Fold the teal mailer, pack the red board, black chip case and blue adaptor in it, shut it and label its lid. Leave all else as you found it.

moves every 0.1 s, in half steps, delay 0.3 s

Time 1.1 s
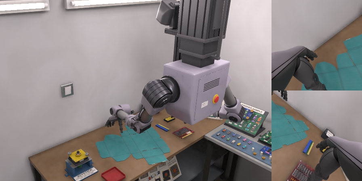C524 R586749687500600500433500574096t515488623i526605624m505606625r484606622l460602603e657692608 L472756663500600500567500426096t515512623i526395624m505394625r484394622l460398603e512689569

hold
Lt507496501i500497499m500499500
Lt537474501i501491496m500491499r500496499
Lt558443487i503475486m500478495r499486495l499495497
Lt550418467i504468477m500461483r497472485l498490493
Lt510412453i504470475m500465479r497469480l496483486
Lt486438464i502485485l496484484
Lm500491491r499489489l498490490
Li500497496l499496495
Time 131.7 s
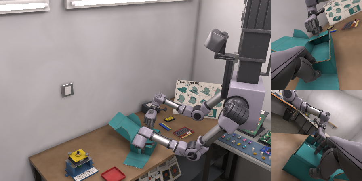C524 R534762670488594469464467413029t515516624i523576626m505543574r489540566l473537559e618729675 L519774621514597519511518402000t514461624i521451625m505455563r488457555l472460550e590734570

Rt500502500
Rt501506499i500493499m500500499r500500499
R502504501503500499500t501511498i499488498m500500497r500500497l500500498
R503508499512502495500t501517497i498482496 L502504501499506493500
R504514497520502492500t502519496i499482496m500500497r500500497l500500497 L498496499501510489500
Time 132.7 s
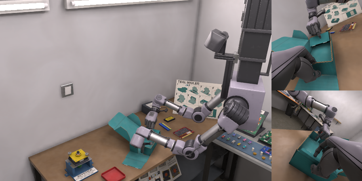C524 R536765671491598481462479410011t515528622i522564623m505544570r489540562l473537556e619731671 L518773621518597518508517402000t513462624i521451625m505455563r488457556l472460550e587732570

R504508505t500511498i499491498r500501498 L506508501501496503500t509480492i498519490
R504508505t500512497i499490497m500501498 L508512502501494503500
R504508505t501512497i499489497m500501498r500501498l500501499 L507514499499494502500
R506506506497500501500t501512497i499487496l500501498 L508514498t509482493
R505506507495500502500
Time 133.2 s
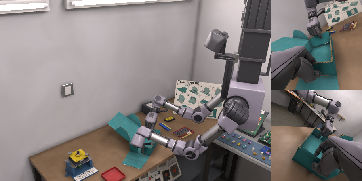C524 R536767672494599487461486409004t515533622i522560623m505544566r488541559l473538553e618730669 L519773622516597519508517402000t514462624i520452625m505455563r488456556l472460550e588733570

R505508507t501511497i499485495m500500499r500501499l500501499
R505508507i499483494l500501499
R506508506500500500500
hold
R504508505
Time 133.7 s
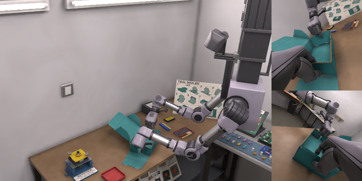C524 R536767673493599484462483409000t515538622i522561625m505545563r488543556l472539551e618730671 L519773622514597519511517402000t514461623i521451625m505455563r488457556l472460551e590734570

Rt500508497i499483493
R504508505500500500500t500512496i498479491 Lt509479491i498523488
R503508504497500501500t501516494i498475488 Lt510474488i498528484
R500510504495500502500t501517493i498474488 Li498529483
Rt501519492i498474487 Li498528483
Lt510473487
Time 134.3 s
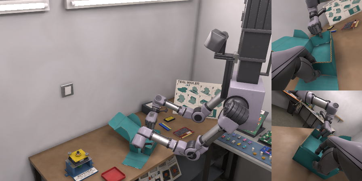C524 R536767673493598483462482410000t515538622i522561624m505545563r488543556l472540551e619731671 L519774622514597519511517402000t514461623i521451625m505455563r488457556l472460551e590734570

Rt501518493i498474487
hold
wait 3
R503512504488500505500
R503514506476498512500
R505516507471498512500
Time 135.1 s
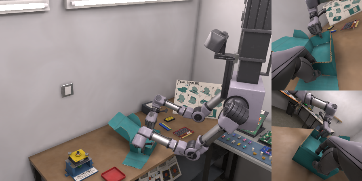C524 R536767673492598481461479410000t515538622i522560624m505545563r488543556l472540551e619730672 L519774622514597519511517402000t513460623i521452625m505455563r488457556l472460551e590734570

R504518505475500509500
R506522501489500503500t501515494i498474487
R506528497506500497500
R506532492518500491500t503517493i498472487
R507536488527500487500
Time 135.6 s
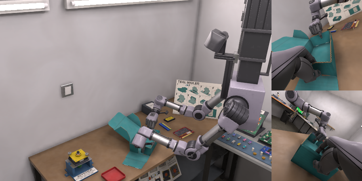C524 R536768674484591463464459416000t515541620i522562625m505545563r488543556l472540551e622730679 L519774622514597519511517402000t513460623i521452625m505455563r488457556l472460551e590734570

R507538486531500485500
R507536486530500486500
R507538486525498486500 Lt511474487i498528483
R509540487520498488500
R510538490511500492500 L506512497
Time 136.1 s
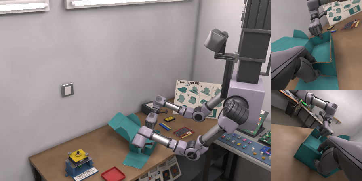C524 R536770674491598482462480410000t515543620i522560624m505545561r488543556l472540551e620731673 L519774622514597519511518402000t513460623i521452625m505455563r488457556l472460550e590734570

Ri498478489
hold
hold
L505502496500500500500
hold
hold
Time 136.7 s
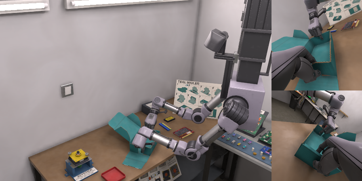C524 R536770673495600493461492408000t514540621i521558623m505545560r488543556l472540551e617730667 L519774622514597519511518402000t514461623i521452625m505455563r488457555l472460550e590734570

hold
R511522497491498500500t502512496i499487495m500500502 Lt508483494i499518491
R509512500480498503500t501502499i500498499m500500501 Lt502497499i500503499
R506502501t501500500i500501500m500500499 Lt500501500i500499500
R503496499496500500500t501500500 L503500499499502497500
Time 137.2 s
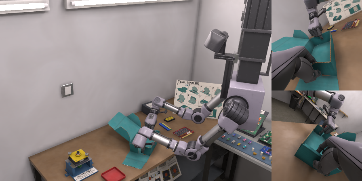C524 R536770673495600493461492408000t514540621i521557623m505545560r488543556l472540551e617730667 L519774622513597519511518402000t514461623i520452625m505455563r488457556l472460551e590734570

R500492500t500499500i500500499 L499492497500506491500t501501500
R496488503i500500499 L496478500500510487500i500500499
R497484501t500496500i501504500m500500501 L496468500500508491500t501504500i500497499
R500478500t500486502i501511502m500499506r500498504l500499504 L497464501t501509500i501487500m500501505r500502504l500502503
R503466499t501485502i501512502m500499508r500499505l501498505 L500458500t502513500i502483499m500502507r500501505l500501504
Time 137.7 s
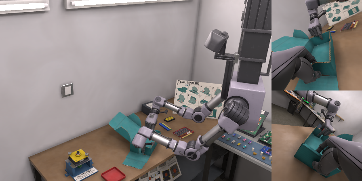C524 R537769673493599484462483409000t515537622i522560624m505545560r488543556l472540551e618731671 L519773621517597519510517402000t513463623i521449625m505455563r488457556l472460551e588733570

R500452500i501508502r500499505l501498506 L500450500t501512501i501485501m500502508r500501505l500501504
R497440501i500502501m500500506r500499505l500499505 L500444500m500500506r500501505l500501505
R500440500t500499501m500500506r500499505 L500448500t500502501m500500504r500501505
R502462501m500500505r500499504l500500502 L500468500t500499500r500501504l500501503
Rm500500503 Ll500501502
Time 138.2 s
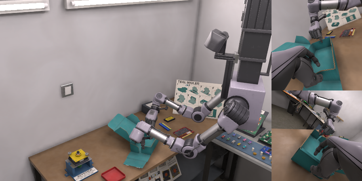C524 R536761673493599485462483409020t515523624i523572625m505544567r488542561l473538556e618730671 L519762621521596518507517402016t515475624i522434624m505457570r488458560l473461555e585731571

R500500500 Lm500500501r500501501
Rm500500501
Rt500499500
hold
hold
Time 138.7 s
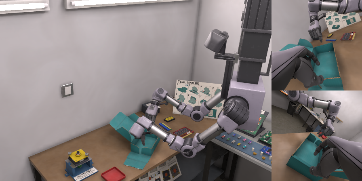C524 R536752673493599484462483409021t515522625i523571626m505544573r489540566l473538559e616729672 L519754621521596518507517402019t515477624i522431626m505457573r489459565l473462559e584730571

L501502498
hold
L500502500
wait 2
R478496468505486503500t500497500i500503500 L488516467509510505500t500497500i500503500
R459498436511474508500t500494500i501507500 L475530432515518510500t500495500i499505500
R450524419515468510500t500491500i501510500 L465534411518522512500
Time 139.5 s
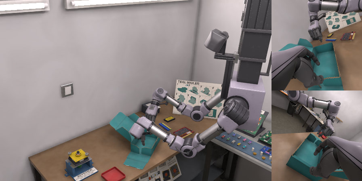C524 R536752673493599484462483409022t515521625i523571626m505544574r489540566l473538559e616728672 L519755621521596518507517402019t515477624i522431626m505457574r489460566l473463559e584730571

R458558430518468509500t500490500i501510500 L467534417518522512500i500503499
R471582453518468509500 L471538421518522512500t501489497i499512496m500500498r500500498l500499498
R482586470515470510500 L471536421518522512500t500499500i500501500m500499500r500500501l500499500
R492554485508482506500 L469536422518522512500t501495499i500504499m500500499r500500499l500500499
R497516496 L469534429516520513500t500505501i501494502m500500501r500500501l500500501
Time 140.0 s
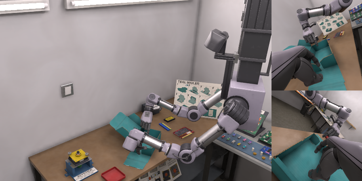C524 R527758659490599493483491402035t515512625i524581626m505544574r489540566l473538559e606722659 L512762606517595527490529405011t515472624i522436625m505457574r489460566l473463559e577728555

R499502502 L484518458509512509500
L497506485l500500501
hold
L499502502498500499500
hold
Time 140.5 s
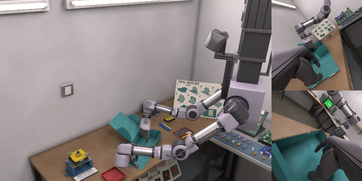C524 R524770655486599498498497400040t515509625i524584626m505544574r489540566l473538559e603719657 L505770587513591539470541414009t515471624i522437625m505457574r489460566l473462559e565716547

L500500500
hold
L504502500 B500502498
R499500502500498500500 L506500501500498500500 B500506495
R501500503500496500500 L509500500500496500500 B501509492
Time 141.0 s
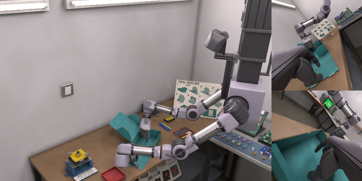C524 R524770655486599498498497400040t515509625i524584626m505544574r489540566l473538559e603719657 L505770587513591538470540414011t515471624i522436625m505457574r489460566l473462560e565715547

R502500501500496500500 L510500498500496500500 B501511491
R501500503500496500500 L512500499500496500500 B501512490
R501500503500496500500 L510500498500496500500 B501511490
L507500499 B501509492
R501498503500498500500 L504500500 B501506495
